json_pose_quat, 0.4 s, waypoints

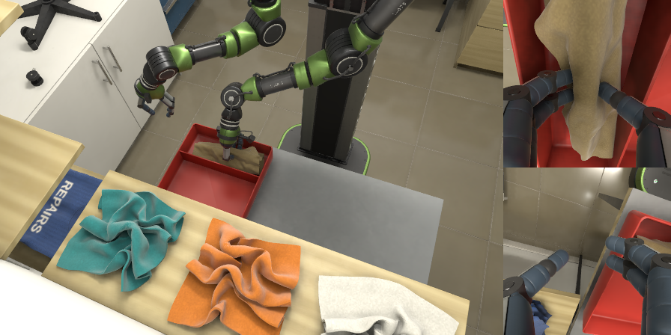R 371 -499 166, 0 0 -100, -38 93 0, 40, tips 0 -29 145, 12 28 146, -12 28 146. L 382 -232 62, 0 0 -100, 100 0 0, 21, tips 0 19 144, 12 -21 146, -12 -19 146. Base. Camera 951 163 1183, -42 -24 -88, -38 92 -8
{"right": {"position": [0.371, -0.499, 0.166], "rotation": [0.002, 0.193, -0.981, 0.000], "gripper": 0.040, "thumb": [0.000, -0.029, 0.145], "index": [0.012, 0.028, 0.146], "middle": [-0.012, 0.028, 0.146]}, "left": {"position": [0.382, -0.232, 0.062], "rotation": [0.000, 0.707, 0.707, 0.000], "gripper": 0.021, "thumb": [0.000, 0.019, 0.144], "index": [0.012, -0.021, 0.146], "middle": [-0.012, -0.019, 0.146]}, "base": [0.000, 0.000, 0.000]}

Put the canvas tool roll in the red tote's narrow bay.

{"left": {"position": [0.381, -0.231, 0.055], "gripper": 0.007, "thumb": [0.000, 0.003, 0.138], "index": [0.012, -0.007, 0.142], "middle": [-0.012, -0.007, 0.142]}}
